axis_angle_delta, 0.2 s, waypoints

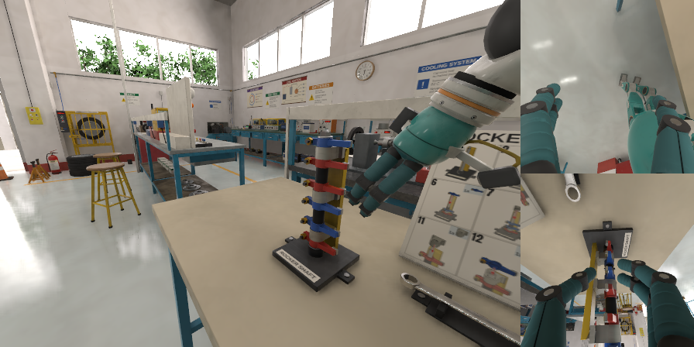R 504 -140 163, 38 33 -86, -66 75 0, 30, tips 0 -24 145, 12 23 147, -12 23 147. L 271 381 343, 0 1 -100, 16 -99 -1, 126, tips 0 75 145, 12 -74 147, -12 -74 147. Base. Head 5 15. Camera 201 8 282, 96 8 -26, 9 -100 0

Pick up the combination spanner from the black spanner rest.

right position: 0.0 0.0 0.0; rotation: 0.30 0.66 0.69 0.2; gripper: 6.2; thumb: 0.0 -2.3 0.5; index: 0.0 2.4 0.4; middle: 0.0 2.4 0.4
left position: 0.0 0.0 0.0
